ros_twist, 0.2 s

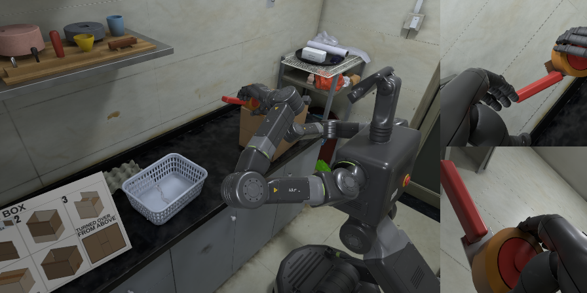R 570 31 341, 100 6 -2, 1 15 99, 96, tips 15 -9 123, 21 105 123, 4 106 126, -12 104 122, -28 100 105. L 444 203 423, 57 0 -82, -77 34 -54, 47, tips 15 -16 124, 21 -78 125, 4 -77 125, -12 -79 122, -28 -80 109. Base. Camera -160 933 934, 58 -56 -60, -69 -73 2

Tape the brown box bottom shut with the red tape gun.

right_twist: {linear: {x: 0.000, y: 0.000, z: 0.000}, angular: {x: 0.00, y: 0.00, z: 0.00}}
right_gripper: {position: 0.084}
right_thumb: {thumb_x: 0.000, thumb_y: 0.000, thumb_z: 0.000}
right_index: {index_x: 0.000, index_y: 0.000, index_z: 0.000}
right_middle: {middle_x: 0.000, middle_y: 0.000, middle_z: 0.000}
right_ring: {ring_x: 0.000, ring_y: 0.000, ring_z: 0.000}
right_little: {little_x: 0.000, little_y: 0.000, little_z: 0.000}
left_twist: {linear: {x: 0.000, y: 0.000, z: 0.000}, angular: {x: 0.00, y: 0.00, z: 0.00}}
left_gripper: {position: 0.047}
left_thumb: {thumb_x: 0.000, thumb_y: 0.000, thumb_z: 0.000}
left_index: {index_x: 0.000, index_y: 0.000, index_z: 0.000}
left_middle: {middle_x: 0.000, middle_y: 0.000, middle_z: 0.000}
left_ring: {ring_x: 0.000, ring_y: 0.000, ring_z: 0.000}
left_little: {little_x: 0.000, little_y: 0.000, little_z: 0.000}
cmd_vel: {linear: {x: 0.000, y: 0.000}, angular: {z: 0.00}}
